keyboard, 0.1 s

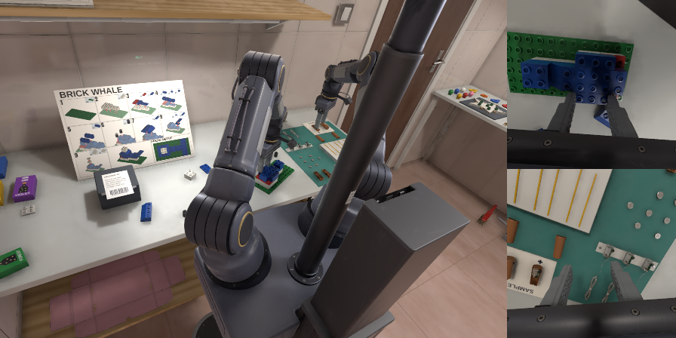R 384 628 1136, 0 100 0, -59 0 -81, 49. L 132 688 860, 0 100 0, -58 0 -81, 40. Base. Camera 1551, 9 63 77, 99 -13 0

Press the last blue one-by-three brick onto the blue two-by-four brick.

L> r4 z15
